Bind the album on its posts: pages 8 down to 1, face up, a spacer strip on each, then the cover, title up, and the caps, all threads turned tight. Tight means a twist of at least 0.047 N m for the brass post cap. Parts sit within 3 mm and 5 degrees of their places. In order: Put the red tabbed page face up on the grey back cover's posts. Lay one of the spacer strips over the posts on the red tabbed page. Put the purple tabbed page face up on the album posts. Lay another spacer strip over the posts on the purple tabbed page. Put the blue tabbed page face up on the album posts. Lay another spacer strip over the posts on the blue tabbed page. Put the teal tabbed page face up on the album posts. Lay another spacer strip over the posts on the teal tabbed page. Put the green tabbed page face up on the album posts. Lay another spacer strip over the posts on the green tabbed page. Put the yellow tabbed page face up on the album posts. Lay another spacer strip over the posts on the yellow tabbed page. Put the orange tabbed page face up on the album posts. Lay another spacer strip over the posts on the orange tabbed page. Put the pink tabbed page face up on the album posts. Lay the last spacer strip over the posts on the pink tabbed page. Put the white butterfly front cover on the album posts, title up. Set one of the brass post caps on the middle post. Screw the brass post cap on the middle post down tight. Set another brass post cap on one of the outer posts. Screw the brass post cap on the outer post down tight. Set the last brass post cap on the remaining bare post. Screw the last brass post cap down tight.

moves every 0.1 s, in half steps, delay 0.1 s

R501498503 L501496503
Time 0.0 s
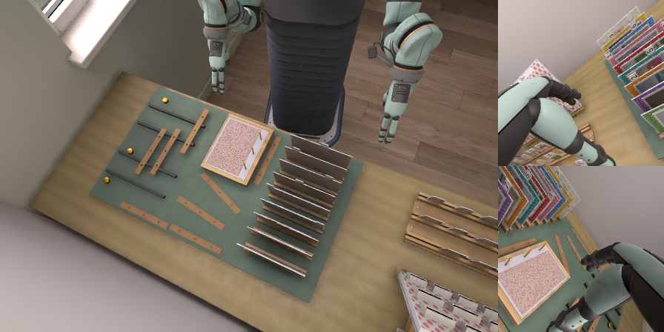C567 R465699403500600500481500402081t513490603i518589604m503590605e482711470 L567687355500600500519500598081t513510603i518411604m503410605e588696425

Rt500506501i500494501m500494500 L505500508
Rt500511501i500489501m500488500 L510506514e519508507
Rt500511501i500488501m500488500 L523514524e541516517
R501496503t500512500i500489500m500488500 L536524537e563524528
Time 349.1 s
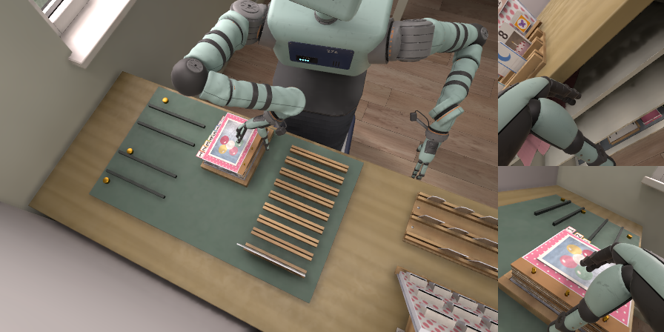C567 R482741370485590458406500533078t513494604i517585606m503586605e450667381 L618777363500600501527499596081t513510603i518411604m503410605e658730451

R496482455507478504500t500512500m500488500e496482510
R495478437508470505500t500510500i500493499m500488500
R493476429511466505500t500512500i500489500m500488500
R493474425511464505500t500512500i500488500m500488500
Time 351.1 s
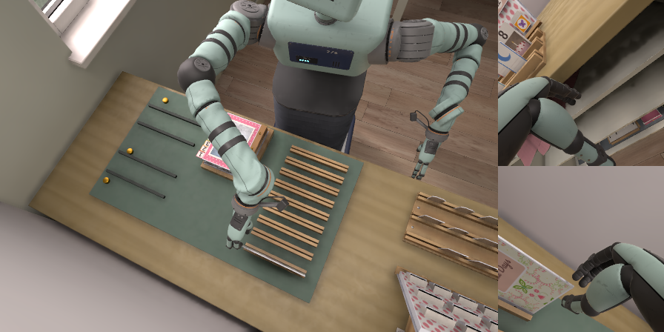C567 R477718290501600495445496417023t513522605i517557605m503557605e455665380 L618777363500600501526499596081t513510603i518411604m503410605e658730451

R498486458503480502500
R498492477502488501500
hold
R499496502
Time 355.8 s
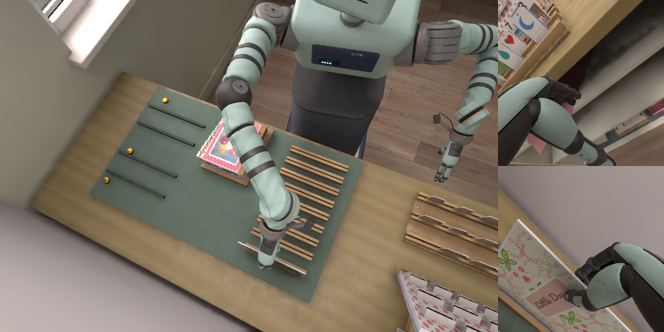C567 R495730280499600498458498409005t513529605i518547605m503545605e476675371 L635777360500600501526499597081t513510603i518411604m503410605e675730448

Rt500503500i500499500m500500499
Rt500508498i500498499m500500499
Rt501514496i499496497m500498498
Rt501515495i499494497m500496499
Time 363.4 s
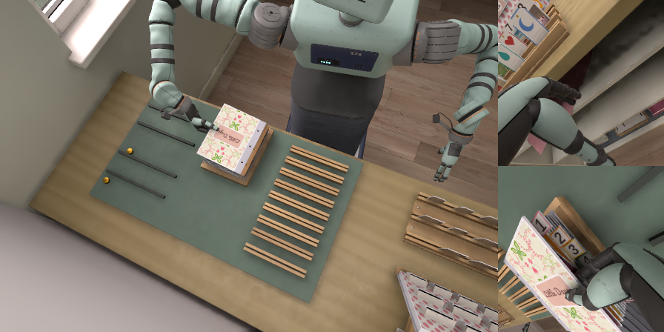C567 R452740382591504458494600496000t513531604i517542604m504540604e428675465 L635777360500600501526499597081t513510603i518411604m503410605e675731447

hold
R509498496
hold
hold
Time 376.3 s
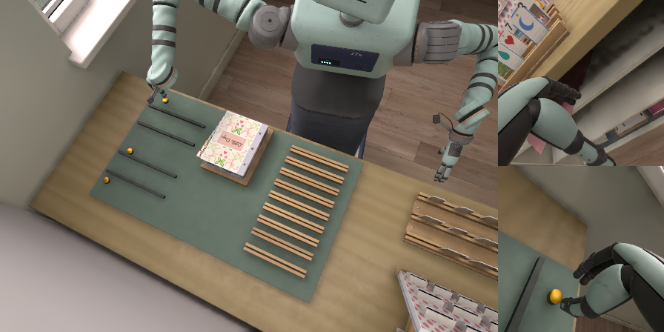C567 R398749428501600500429500571030t512518605i517561605m503561605e434668474 L635777360500600501526499597081t513510603i518411604m503410605e675731447

R502520504
R502528504
R503532502
R502534501
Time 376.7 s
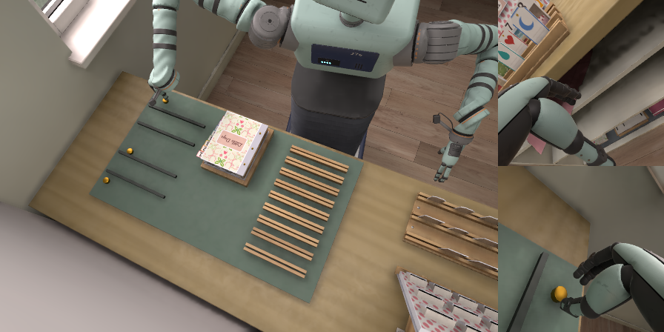C567 R398754429501600500429500570030t512518605i517561605m503561605e432669472 L635777360500600501526499597081t513510603i518411604m503410605e675731447

R501528503
R502518501
R502510501
hold
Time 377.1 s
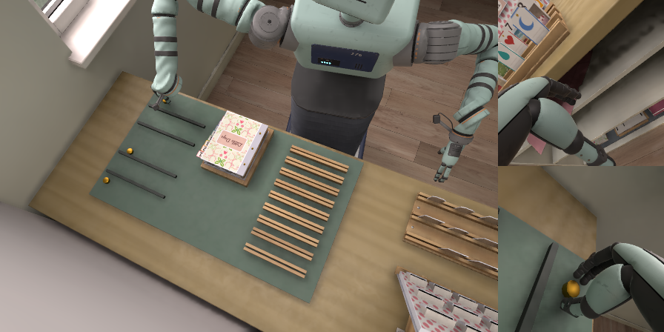C567 R398760429501600500429500570030t512518605i517561605m503561605e430670468 L635777360500600501526499597081t513510603i518411604m503410605e675730447

R502498501
hold
R502498501
hold
Rt500503500i500497500m500497500
Rt500505500i500495500m500495500
Rt500506500i500494500m500495500
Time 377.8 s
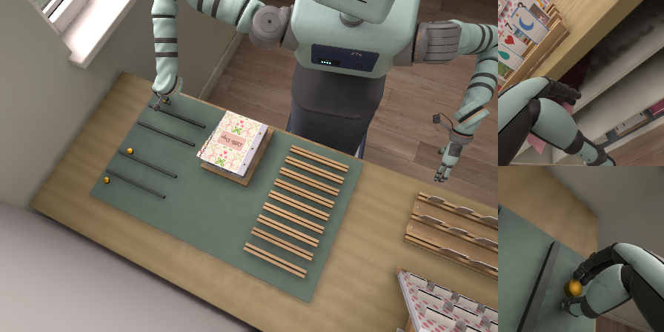C567 R398761429500600500429500571028t512519605i518561606m503559605e430671468 L635777360500600501526499597081t513510603i518411604m503410605e675731447

Rt500505500i500494500m500495500
Rt500505500i500493500m500495500
Rt500505500i500492499m500495500
Rt500500499i500491499m500499500
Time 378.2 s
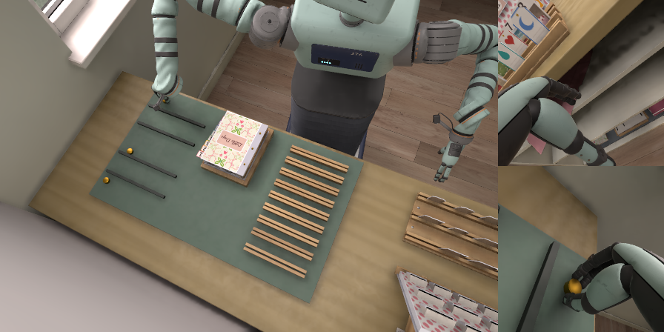C567 R398761429500600500429500571018t513525605i518557606m503554606e430671468 L635777360500600501526499597081t513510603i518411604m503410605e675731447

Rt500503499i500495499m500499499
Rt501508498i500494498m500498499
Rt501513497i500493498m500496499
Rt501513496i499491497
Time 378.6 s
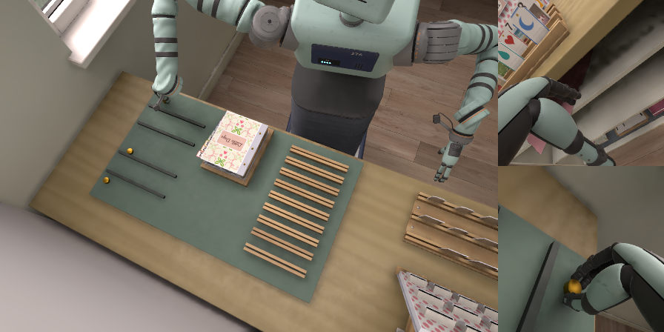C567 R398761429500600500429500571016t513525605i518554606m503553605e430671468 L635777360500600501526499597081t513510603i518411604m503410605e675731447

Rm500496498
Ri499490497
Rt501511497
hold
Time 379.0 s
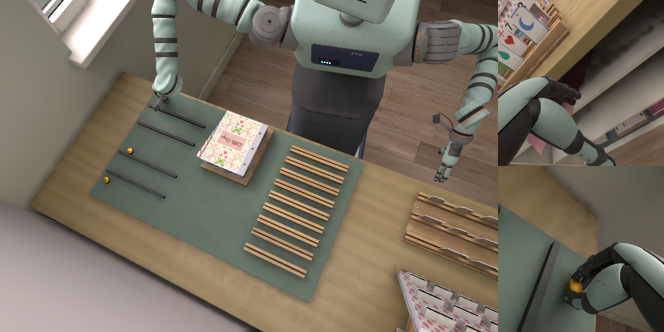C567 R398761429500600500429500571014t513527604i517555606m503552605e430671468 L635777360500600501526499597081t513510603i518411604m503410605e675731447

hold
R502496501
R502490501
R507480497
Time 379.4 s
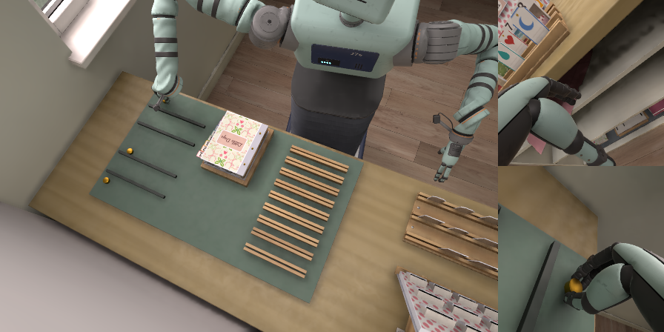C567 R398761429500600500429500570014t513526604i517554606m503552605e430671468 L635777360500600501526499597081t513510603i518411604m503410605e675731447

R515468491500498500500
R533462474500494500500
R550464454500492500500
R566468440500490500500
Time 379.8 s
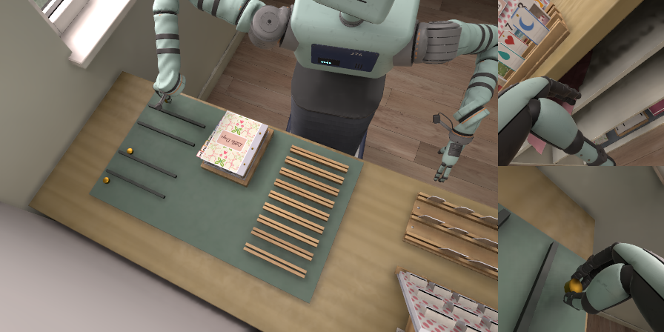C567 R403754424500600500427500568014t513526604i517554606m503552605e431669469 L635777360500600501526499597081t513510603i518411604m503410605e675730448

R576468432500488500500
R578470429500486500500
R579470427498486499500
R581470428498488499500
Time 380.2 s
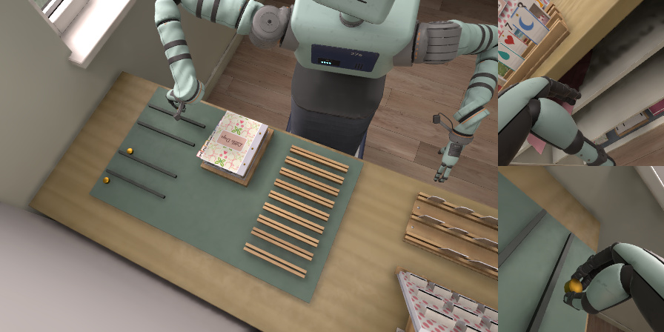C567 R419748409500600500421500561014t513526604i517554606m503552605e428671461 L635777360500600501526499597081t513510603i518411604m503410605e675731447

R581470428500488500500
R580472430501486498500e488518407
R581472431501484498500e495508402
R584476437500480500500
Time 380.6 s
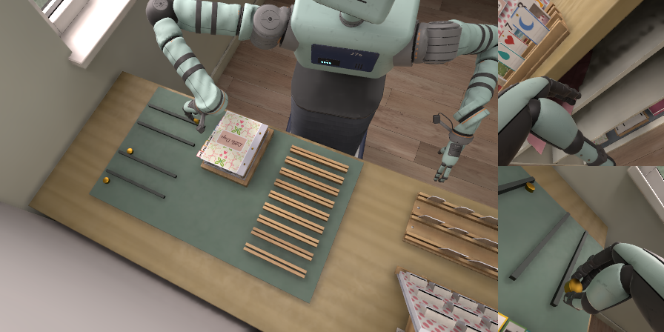C567 R437742393500600500415500553014t513526604i517554606m503552605e424675444 L635777360500600501526499597081t513510603i518411604m503410605e675730448

R589482445498474499500
R593486454499468497500e521490407
R595488458499464497500e535474404
R597490459498462499500e545468403
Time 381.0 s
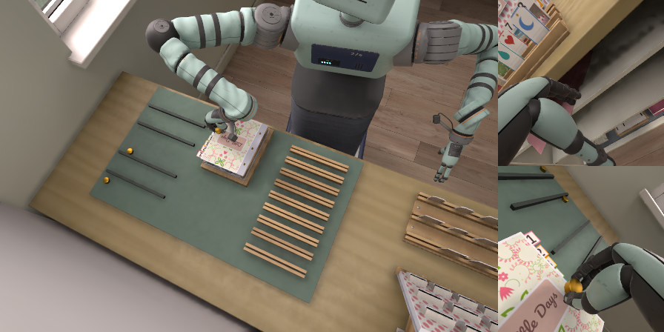C567 R457739381500600500406500533014t513526604i517554606m503552605e427675423 L635777360500600501526499597081t513510603i518411604m503410605e675730448

R594492463500462500500e553472405
R585494466500466500500
R572498472499470497500
R546504484499480497500
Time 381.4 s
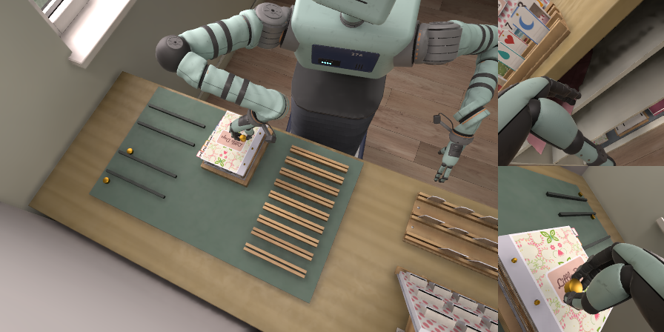C567 R477738373499600500400499507014t513526604i517554606m503552605e438669402 L635777360500600501526499597081t513510603i518411604m503410605e675730448

R523504493499490497500
R508502498
hold
Rm501498500
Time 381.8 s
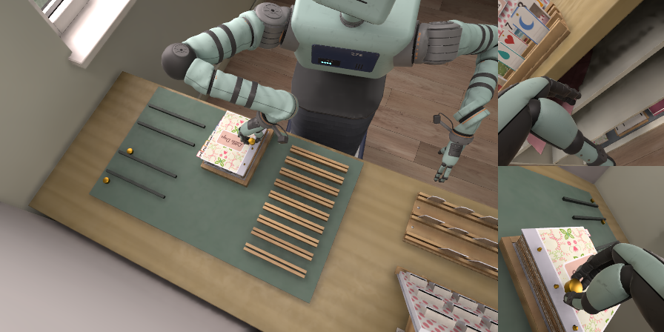C567 R482739371500600500400500500014t513526604i517554606m503552605e442670396 L635777360500600501526499597081t513510603i518411604m503410605e675730448

hold
hold
hold
hold
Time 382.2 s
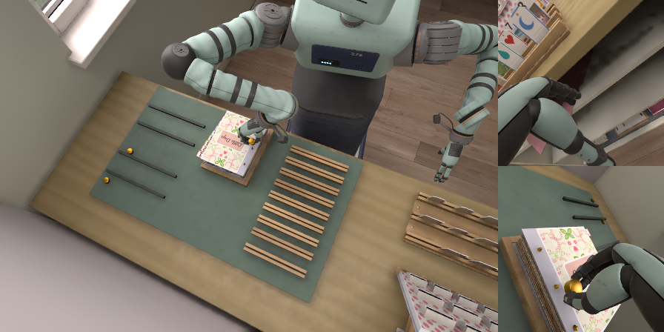C567 R482739371501600500400501500014t513526604i518554606m504552605e442670396 L635777360500600501526499597081t513510603i518411604m503410605e675730448

R498498503
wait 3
R500498500
R499500497
R499504494501500503500
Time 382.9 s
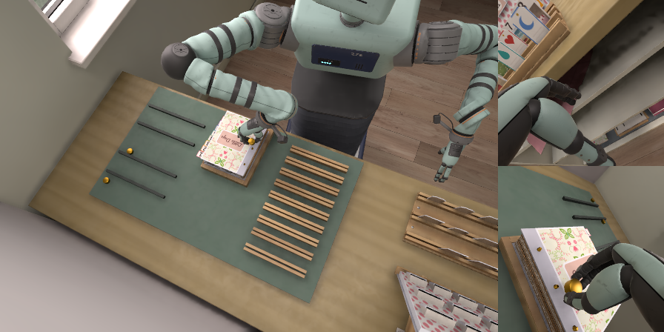C567 R482739371501600500400501500014t513526604i518554606m504552605e442670396 L635777360500600501526499597081t513510603i518411604m503410605e675730448

R500506493
R501508491
R500510493501500503500
R499508497
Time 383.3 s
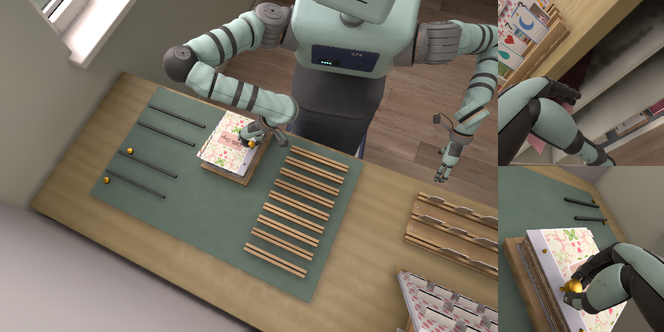C567 R482741369499600501400499500014t513526604i518554606m504552605e443671394 L635777360500600501526499597081t513510603i518411604m503410605e675730448

R500506500
R499506502
R499504502
hold
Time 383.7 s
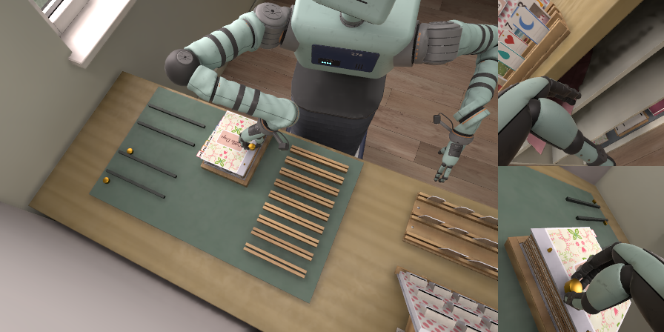C567 R482743368498600501400498500014t513526604i518554606m504552605e444672393 L635777360500600501526499597081t513510603i518411604m503410605e675730448

hold
R501498503
hold
R499498502
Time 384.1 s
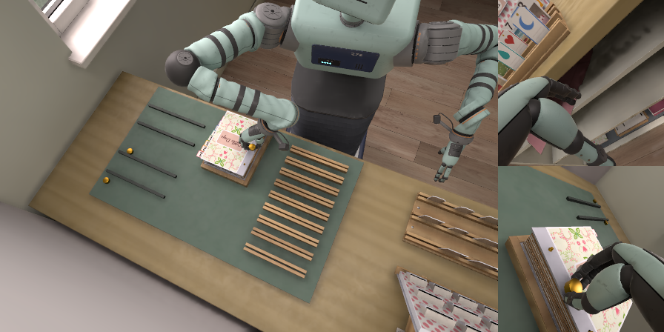C567 R482744368498600501400498500014t512526604i518554606m504552605e444672393 L635777360500600501526499597081t513510603i518411604m503410605e675730448

hold
R499498502498502499500
R501498503499514497500
R501496503499530497500
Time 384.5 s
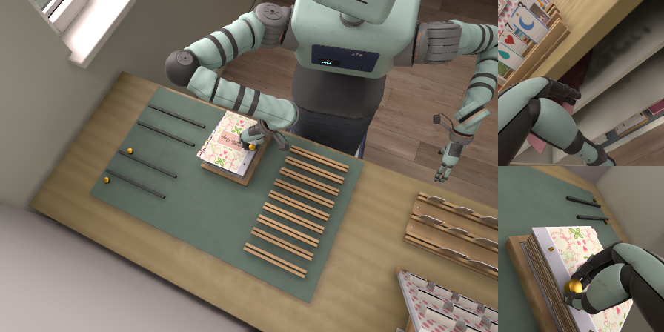C567 R482744368499600500400499502014t512526604i518554606m504552605e444673393 L635777360500600501526499597081t513510603i518411604m503410605e675730448

R499496502499558497500e503510492
R499496502498584499500
R499496502498596499500
R499496502500598500500
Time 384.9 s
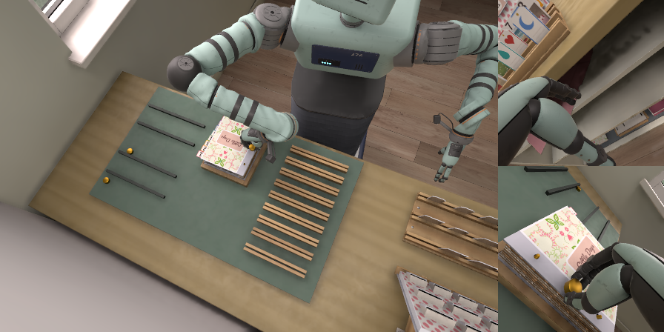C567 R482744368500600500413500550014t512526605i518554606m504552606e444676391 L635777360500600501526499597081t513510603i518411604m503410605e675730448

R499496502500598500500t502512496i500491497m500497498
R501496503500598500500
R501496503500598500500
R499496502500596500500e469570535
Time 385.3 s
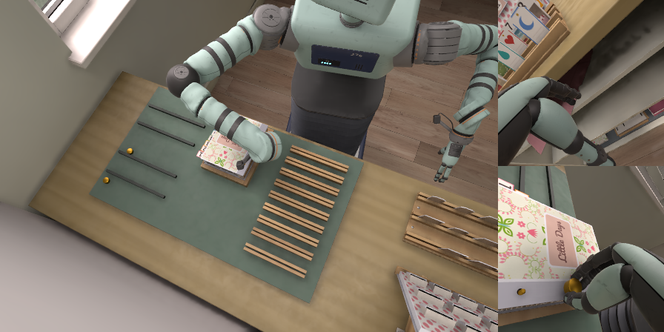C567 R482744368500600500472500596014t513526604i518554606m504552605e440686393 L635777360500600501526499597081t513510603i518411604m503410605e675730448

R499496502500596500500
R500496504500598500500
R500496504499598502500
R501496503499598502500
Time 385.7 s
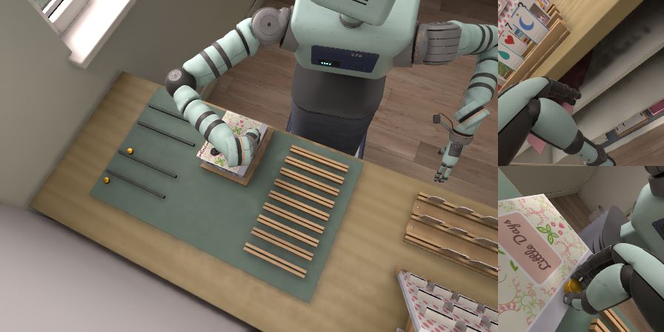C567 R481744368500600500544500590014t513526604i518553605m504551605e433702403 L635777360500600501526499597081t513510603i518411604m503410605e675730448

R501496503500598500500e483568565
R501496503500598500500
R501496503500598500500
R501494503498598499500e497558572
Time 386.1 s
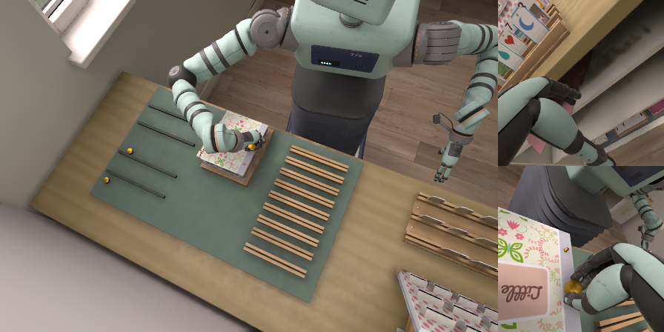C567 R481744368499600500593501535014t512526604i518553605m504552605e429716417 L635777360500600501526499597081t513510603i518411604m503410605e675730448

R501494503498598499500
R501496503499598502500
R502496504499596502500e511546554
R503496502500592500500t504512497i499492498
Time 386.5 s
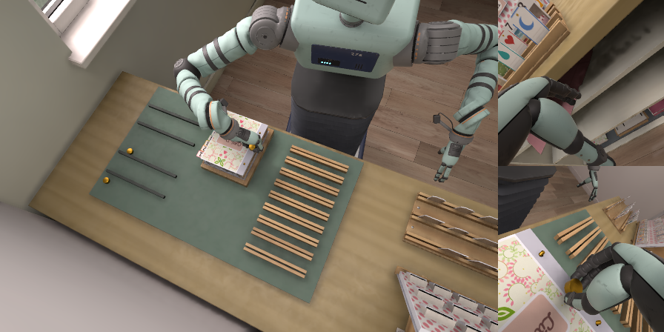C567 R481744368499600501593501462014t512526604i518554605m504552605e428727432 L635777360500600501526499597081t513510603i518411604m503410605e675730448

R502496501498572499500e516536524
R503494502497546501500
R503496502499522502500
hold
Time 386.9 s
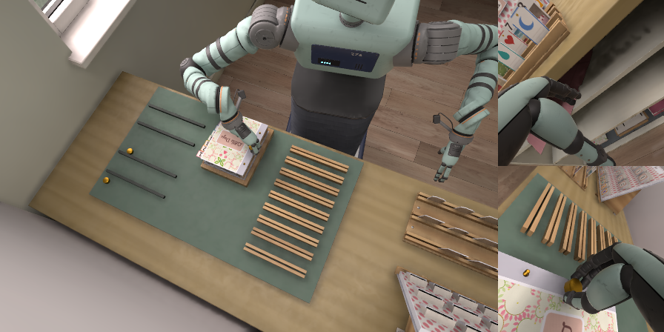C567 R481744368500600500565500424014t513526605i518554606m504552605e431734439 L635777360500600501526499597081t513510603i518411604m503410605e675730448

hold
Rt502509497i499493498m500498499
R503496502500500500500t501503499i500498499m500499500
Rt500499500i500501500m500501500
Rt500499500i500502500m500502500
Rt500499500i500502500m500502500
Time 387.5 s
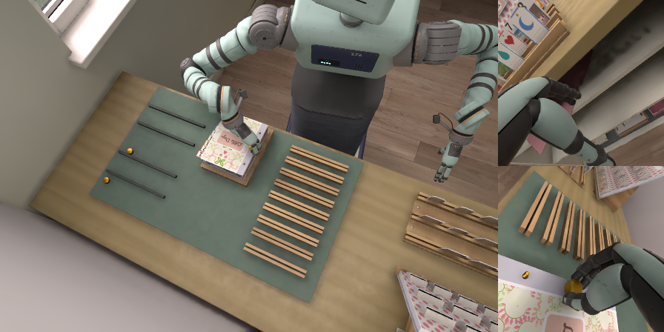C567 R481744368500600501564500423017t513524605i518555606m503553605e431735439 L635777360500600501526499597081t513510603i518411604m503410605e675730448

Rt501498500i500503500m500503500
Rt500495500i500505500m500505500
Ri500503500m500505500
Rm500503500
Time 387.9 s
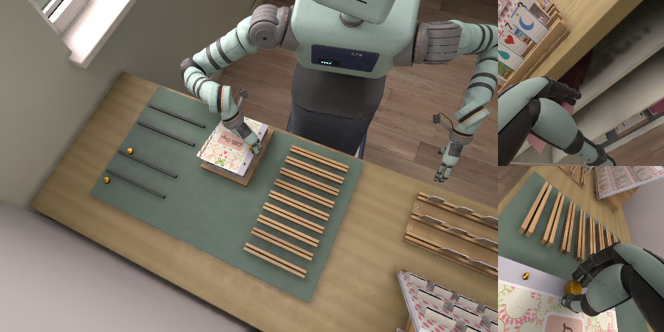C567 R481743368500600501564500423024t513521605i518559606m503557605e431735439 L635777360500600501526499597081t513510603i518411604m503410605e675730448

hold
R499496502500498500500
R502496501500486500500i500499500
R502498501500470500500
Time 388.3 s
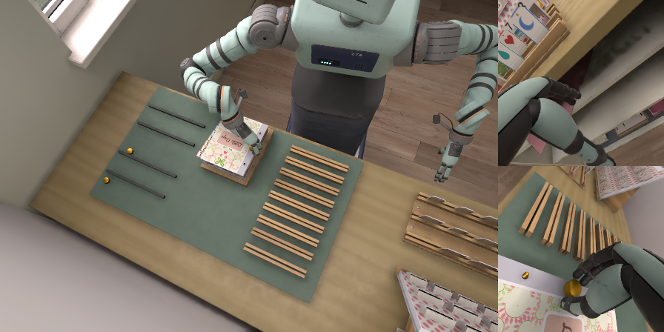C567 R481743368500600501566501425028t513519605i518560606m503559605e431734439 L635777360500600501526499597081t513510603i518411604m503410605e675730448

R501498503500438500500
R501496503500410500500e490468460
R500496500500398500500
R500496500498394499500
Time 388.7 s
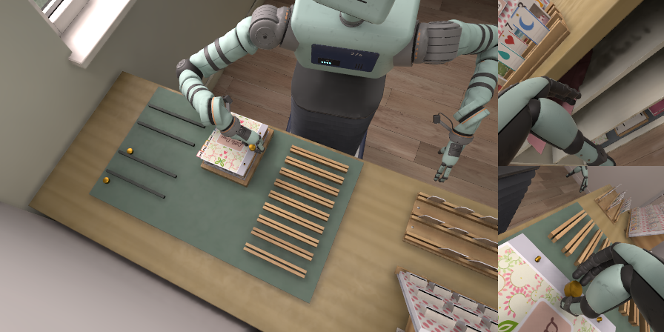C567 R481743369499600501595501469027t513519605i518559606m503559605e430730434 L635777360500600501526499597081t513510603i518411604m503410605e675730448

R499496502498394499500
R501496503500396500500
R501496503499396502500e511442422
R499496502497394501500
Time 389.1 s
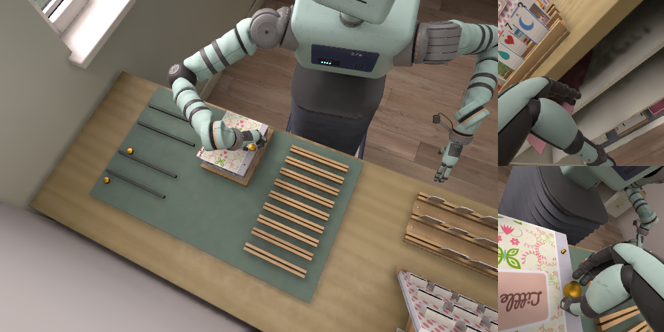C567 R481743369499600500589500546027t513519605i518559606m503559605e428717419 L635777360500600501526499597081t513510603i518411604m503410605e675730448

R500498500498394499500
R502498501500394500500
R501496503500394500500
R501496503500396500500
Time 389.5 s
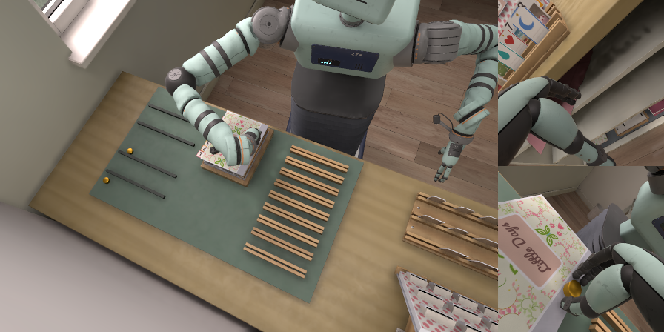C567 R481743368500600500528500596027t513519605i518559606m503559605e433702403 L635777360500600501526499597081t513510603i518411604m503410605e675730448

R502496501500396500500
R501496503500394500500
R499498502498394499500
R499498502500396500500
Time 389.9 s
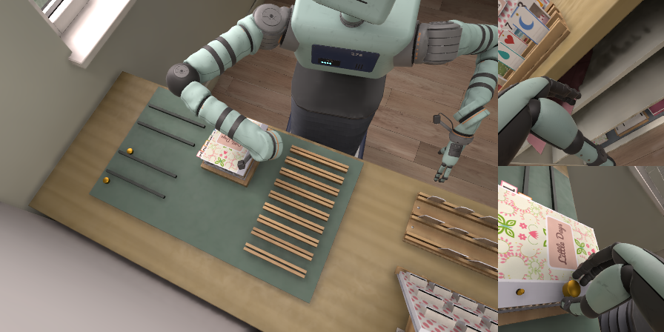C567 R481743368500600500450500587027t513519605i518559606m503559605e440685393 L635777360500600501526499597081t513510603i518411604m503410605e675730448

R499496502500396500500e519452493
R501496503500396500500
R501496503500396500500
R501496503500400500500
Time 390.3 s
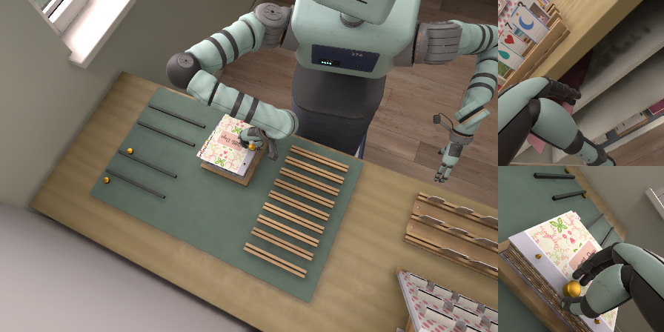C567 R481743368500600500403500524027t513519605i518559606m503559605e444674392 L635777360500600501526499597081t513510603i518411604m503410605e675730448

R501498503500424500500
R499498502500454500500e486496519
R499498502501478498500
hold
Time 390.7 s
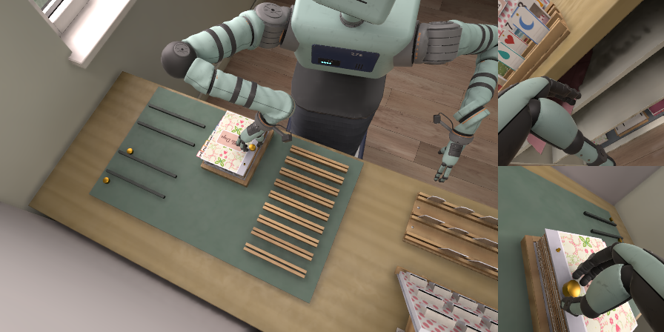C567 R481743368500600500403500475027t513519605i518559606m503559605e442669396 L635777360500600501526499597081t513510603i518411604m503410605e675730448

hold
hold
Rt500504500i500496500m500498500
Rt500506500i500493500m500495500
hold
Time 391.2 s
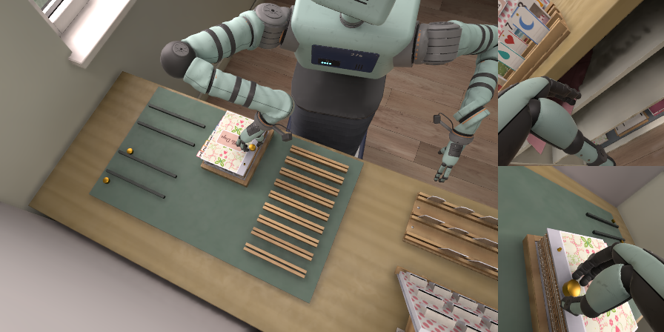C567 R482743368500600501403500474024t513521605i518557606m503558605e441669397 L635777360500600501526499597081t513510603i518411604m503410605e675730448

Rt500505499i500493499m500495500
Rt500501500i500499499m500495500
Rm500495500
Ri499497499m500499500
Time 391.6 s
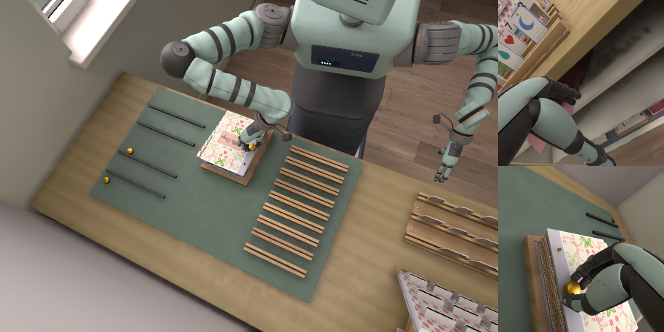C567 R481743368500600501403500474017t513524605i518554606m503552605e441669397 L635777360500600501526499597081t513510603i518411604m503410605e675730448

Rt500505499i499494499
Rt501509498i499492499m500499499
Ri500492498
R501496503500502500500i500492498m500497499
R499496502500514500500t500508498
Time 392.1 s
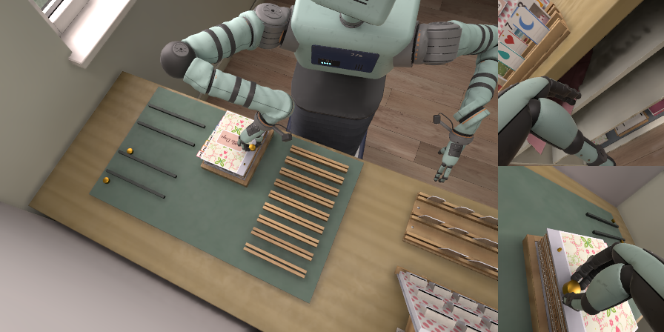C567 R481743368500600501403500474016t513525605i518553606m503552605e441669397 L635777360500600501526499597081t513510603i518411604m503410605e675730448

R500498500498530499500
R500498500498562499500
R499498502500590500500
R501498503502604501500t502510497i499492498
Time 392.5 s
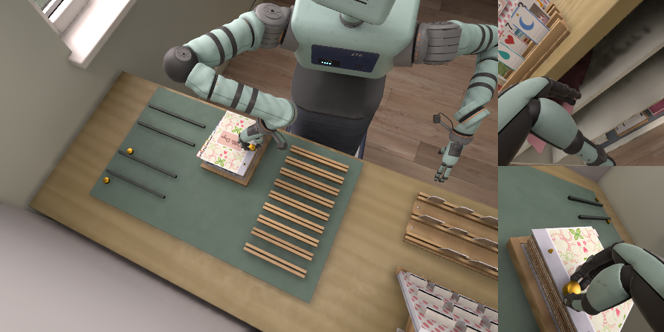C567 R481743368501600500400501509015t512524605i518553606m503552605e443671394 L635777360500600501526499597081t513510603i518411604m503410605e675730448

R501498503500606500500t502511497
R499498502500604500500t502512497i499491497m500497499e487554499
R499498502500604500500t502511497i499490497
R499498502500604500500
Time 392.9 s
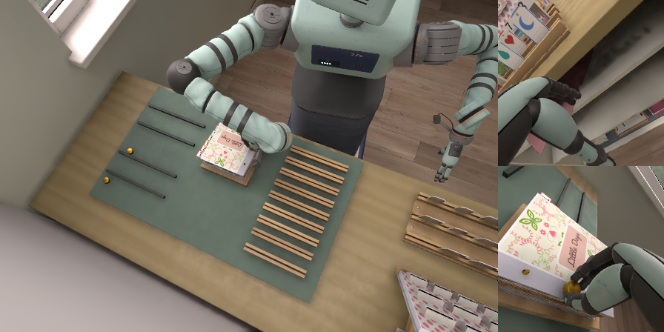C567 R481743368501600500438500578015t512525605i518553606m503552605e442680392 L635777360500600501526499597081t513510603i518411604m503410605e675730448

R501498503500604500500
R501498503500604500500
R499498502499604502500e468580546
R498498503499604502500
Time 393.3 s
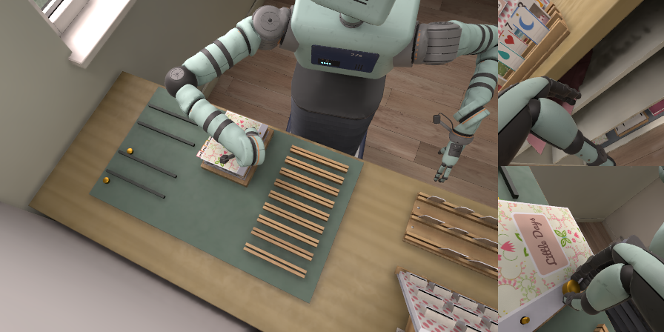C567 R481743368500600500513500599015t513525605i518553606m503551605e436694398 L635777360500600501526499597081t513510603i518411604m503410605e675730448

R501498503500604500500
R501498503500604500500
R501498503500604500500e486572571
R501498503500606500500
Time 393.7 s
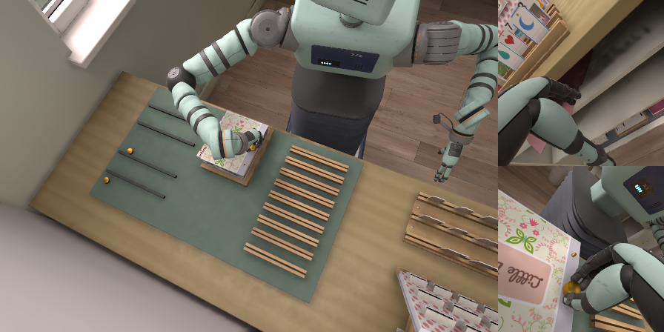C567 R481743368499600500580501560015t513525605i518553606m503551605e430711411 L635777360500600501526499597081t513510603i518411604m503410605e675730448

R501498503500606500500
R501498503500604500500e502562572
R501498503500604500500
R501498503500604500500
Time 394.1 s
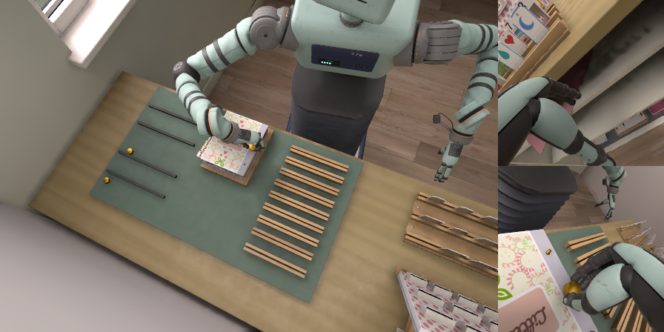C567 R481743368500600500599501484015t512525605i518553606m503552605e429725428 L635777360500600501526499597081t513510603i518411604m503410605e675730448

R501498503500600500500e513544546
R502498501498576499500
R502498501497548501500
R502498501499524502500
